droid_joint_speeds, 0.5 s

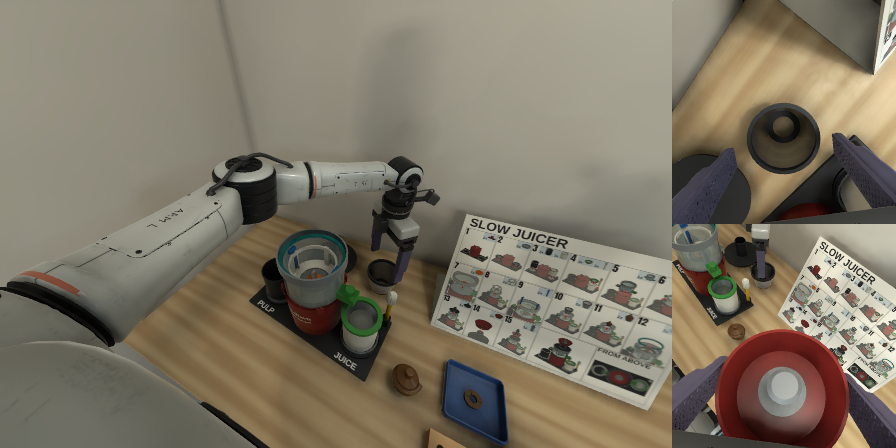R joints 95 97 -42 136 -54 90 -170, 296 -275 409, 44 36 -82, 64 -77 0, 123. L joints 87 14 -95 56 -89 83 -1, 587 111 114, -1 0 -100, -69 -73 1, 109. Torso joints 365. Base. Camera 147 39 586, 70 35 -62, 45 -89 0

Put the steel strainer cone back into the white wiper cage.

[0.00, 0.00, 0.00, 0.00, 0.00, 0.00, 0.00, 0.12, -0.05, -0.03, -0.01, -0.06, -0.02, -0.05, -0.09, 0.15, 0.000, 0.000, 0.000, 0.000]
